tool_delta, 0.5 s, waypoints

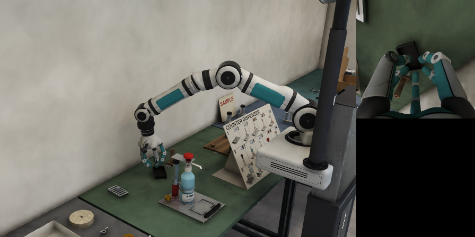R -84 879 1657, 19 98 3, -43 5 90, 33, tips 0 -25 146, 23 -8 146, 14 19 146, -15 20 146, -23 -8 146. Base. Camera 943, 1 37 93, 100 -3 0

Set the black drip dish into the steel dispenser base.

R506501544499500496501t500500500i500500500m500500500r500500500l500500500 B500500500
